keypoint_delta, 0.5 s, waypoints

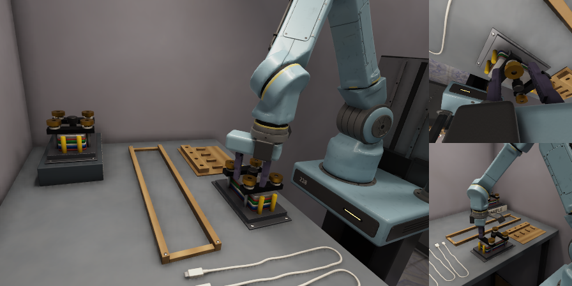R 119 231 444, 1 100 0, -93 0 37, 43. Camera 318, 4 34 94, 99 -11 0

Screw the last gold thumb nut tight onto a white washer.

R497500521487500565511500433
